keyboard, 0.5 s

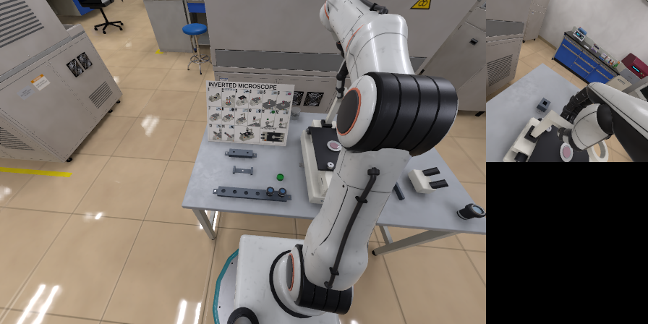R 393 390 610, 1 100 2, 99 0 -12, 16, tips 22 48 176, 33 85 178, 9 85 177, -14 61 79, -31 59 72. Base. Camera 1435, 0 80 60, 100 0 0

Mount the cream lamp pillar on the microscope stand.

> d1 f1 i1 q2 x15
